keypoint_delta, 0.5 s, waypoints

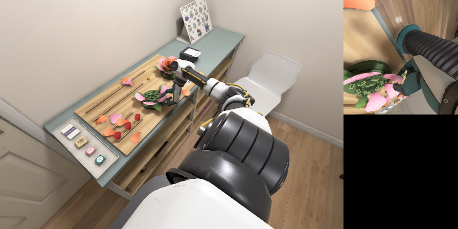R -49 612 557, -87 50 -4, 44 72 -53, 18, tips 17 20 124, 16 60 125, 6 44 68, -10 43 59, -22 40 54. Base. Head -53 53. Camera 691, 0 80 60, 100 0 0

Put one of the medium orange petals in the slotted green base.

R522482500494488508508511492t498491500i499522500m500500505r500497505l500500504 B500500500
